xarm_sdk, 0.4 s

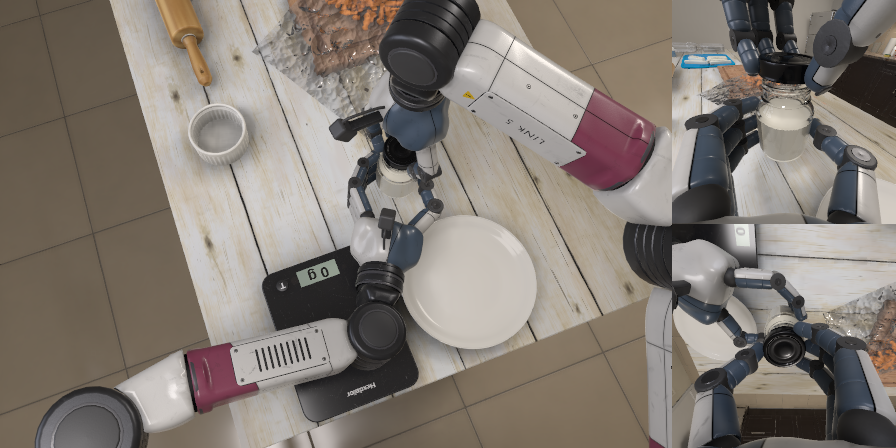R 678 -159 176, 1 -1 -100, 99 12 1, 43, tips 0 -30 144, 23 20 146, 0 30 146, -23 19 146. L 674 -157 105, 85 -51 -15, -51 -86 0, 52, tips 0 35 144, 23 -35 146, 0 -34 146, -23 -33 146. Camera 407 28 830, 30 -10 -95, -35 -94 -1
right.set_servo_cartesian([678.5, -159.1, 175.6, 179.3, 0.8, 96.9])
right.set_gripper_position(290)
right.move_thumb(0.0, -30.5, 144.1)
right.move_index(23.0, 19.6, 146.1)
right.move_middle(0.0, 30.2, 146.4)
right.move_ring(-23.0, 19.2, 146.1)
left.set_servo_cartesian([673.6, -156.7, 104.7, -179.4, -81.6, -31.5])
left.set_gripper_position(349)
left.move_thumb(0.0, 35.3, 144.3)
left.move_index(23.0, -35.0, 146.3)
left.move_middle(0.0, -34.2, 146.3)
left.move_ring(-23.0, -33.2, 146.3)

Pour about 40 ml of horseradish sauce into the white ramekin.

right.set_servo_cartesian([677.9, -158.4, 184.9, 179.3, 0.9, 96.9])
right.set_gripper_position(189)
right.move_thumb(0.0, 0.3, 131.5)
right.move_index(23.0, 2.9, 140.0)
right.move_middle(0.0, 10.7, 141.3)
right.move_ring(-23.0, 2.6, 140.0)
left.set_servo_cartesian([673.4, -156.5, 105.3, -179.4, -81.6, -31.5])
left.set_gripper_position(251)
left.move_thumb(0.0, 2.2, 133.0)
left.move_index(23.0, -17.1, 142.8)
left.move_middle(0.0, -16.1, 142.4)
left.move_ring(-23.0, -14.4, 142.3)
